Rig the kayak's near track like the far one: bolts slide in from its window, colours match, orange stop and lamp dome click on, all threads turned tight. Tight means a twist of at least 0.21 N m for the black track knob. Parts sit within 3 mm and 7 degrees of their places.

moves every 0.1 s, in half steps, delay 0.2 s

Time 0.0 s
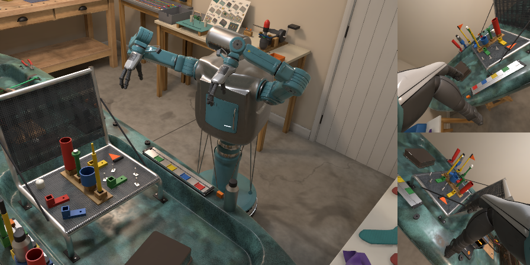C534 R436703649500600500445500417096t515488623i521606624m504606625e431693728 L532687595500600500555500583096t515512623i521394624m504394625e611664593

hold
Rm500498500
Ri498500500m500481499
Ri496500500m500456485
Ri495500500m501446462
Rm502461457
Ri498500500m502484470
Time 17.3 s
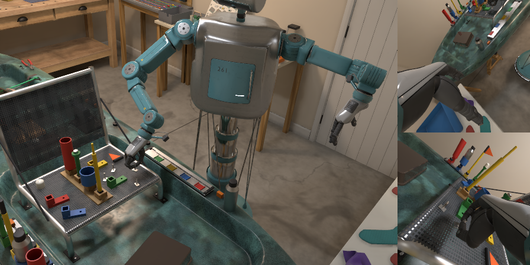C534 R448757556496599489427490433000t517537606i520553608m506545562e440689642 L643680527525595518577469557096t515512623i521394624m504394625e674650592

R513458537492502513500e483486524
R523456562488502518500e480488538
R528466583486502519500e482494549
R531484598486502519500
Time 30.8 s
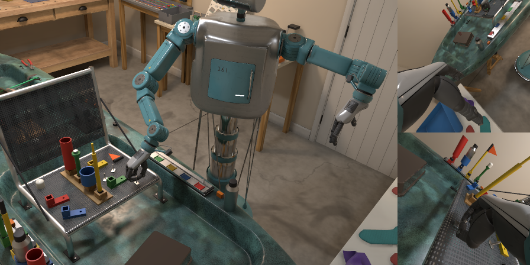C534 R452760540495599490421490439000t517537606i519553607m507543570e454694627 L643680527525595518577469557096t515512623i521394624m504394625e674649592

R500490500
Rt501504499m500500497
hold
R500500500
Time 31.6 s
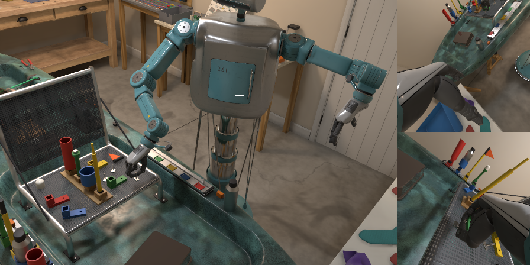C534 R452754540494599489421489439000t518537606i519553608m507544563e451692628 L643680527525595518577469557096t515512623i521394624m504394625e674649592

R518456582492494520500
R520470600492494520500
R520484607492494517500e466494570
R521496612494494516500e470492566
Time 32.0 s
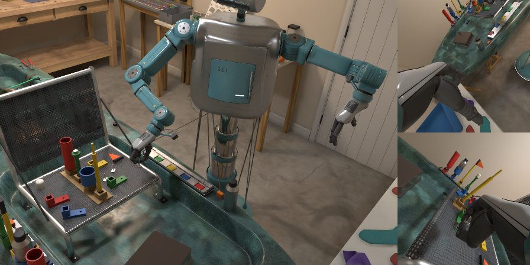C534 R455745556481597483427475437000t518537606i519553608m507544563e442691641 L643680527525595518577470557096t515512623i521394624m504394625e674649592

R521504612494494516500e479498565
R521512612492494517500e487502562
R521522612494494519500e495506559
R522532609494494519500e503510557
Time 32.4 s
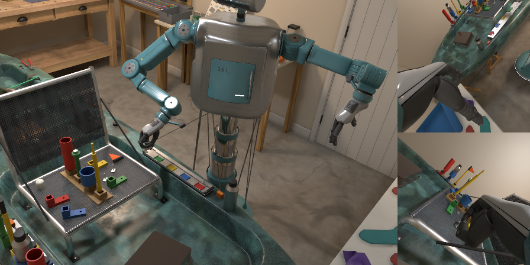C534 R459745579471593476434462435000t518537606i519553608m507544563e437690655 L643680527525595518577469557096t515512623i521394624m504394625e674650592

R519544598491494518500e511518548
R515558582490494517500
R512562557493494515500
R508552529495496511500
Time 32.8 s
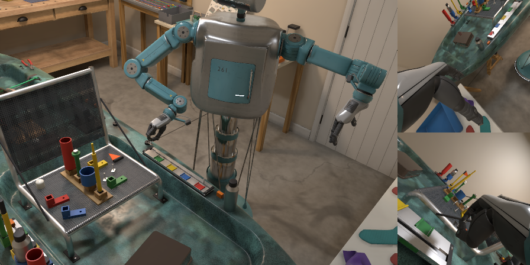C534 R462752598461587470442451435000t518537606i519553608m507544563e438692663 L643680527525595518577469557096t515512623i521394624m504394625e674649592

R502534511497498507500
R501516504
hold
R500500500
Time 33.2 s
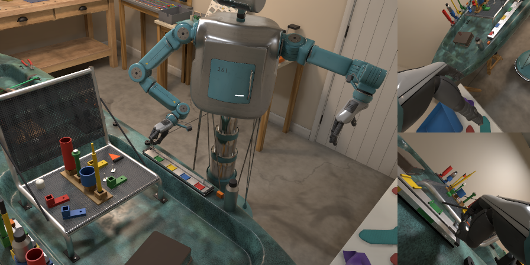C534 R463761604456583465448445435000t518537606i519553608m507544563e443698667 L643680527525595518577469557096t515512623i521394624m504394625e674650592

hold
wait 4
R500500500501498502500
R500500500504496502500
R499500498504494502500
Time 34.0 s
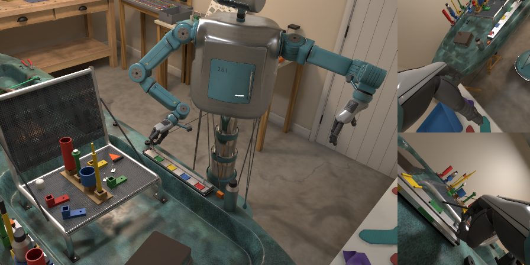C534 R463761604456583466447445435000t518537606i519553608m507544563e443698667 L643680527525595518577469557096t515512623i521394624m504394625e674650592

R499500498505492504500
R499500498505492504500
R500500500504494502500
R500502500
